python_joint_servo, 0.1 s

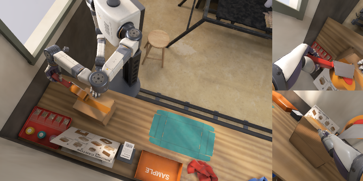R joints -4 0 -55 100 -15 -40 13, 345 183 944, 25 26 -93, 65 67 36, 29, tips 55 104 75, 27 143 97, 4 153 102, -18 145 97, -40 123 85. L joints 90 24 -90 99 70 -86 4, 546 74 1199, 10 58 -80, -45 75 48, 15, tips 5 -31 123, 19 -58 125, 3 -63 127, -13 -57 122, -27 -56 109. Torso joints 906. Base. Camera 510 734 2241, -28 -26 -92, -79 61 6
right.servo_j([-0.076, -0.003, -0.958, 1.741, -0.256, -0.702, 0.222])
right.gripper.move(0.029)
right.move_thumb(0.055, 0.104, 0.075)
right.move_index(0.027, 0.143, 0.097)
right.move_middle(0.004, 0.153, 0.102)
right.move_ring(-0.018, 0.145, 0.097)
right.move_little(-0.040, 0.123, 0.085)
left.servo_j([1.578, 0.423, -1.568, 1.720, 1.224, -1.496, 0.063])
left.gripper.move(0.015)
left.move_thumb(0.005, -0.031, 0.123)
left.move_index(0.019, -0.058, 0.125)
left.move_middle(0.003, -0.063, 0.127)
left.move_ring(-0.013, -0.057, 0.122)
left.move_little(-0.027, -0.056, 0.109)
torso.move(0.906)
base.move(0.000, 0.000, 0.000)

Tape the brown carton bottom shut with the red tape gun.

right.servo_j([-0.057, -0.011, -0.959, 1.718, -0.228, -0.750, 0.214])
right.gripper.move(0.014)
right.move_index(0.027, 0.141, 0.100)
right.move_middle(0.003, 0.138, 0.116)
right.move_ring(-0.017, 0.144, 0.099)
left.servo_j([1.568, 0.436, -1.562, 1.726, 1.213, -1.470, 0.073])
left.gripper.move(0.001)
left.move_thumb(0.019, -0.068, 0.107)
left.move_index(0.020, -0.036, 0.114)
left.move_middle(0.005, -0.047, 0.119)
left.move_ring(-0.012, -0.048, 0.118)
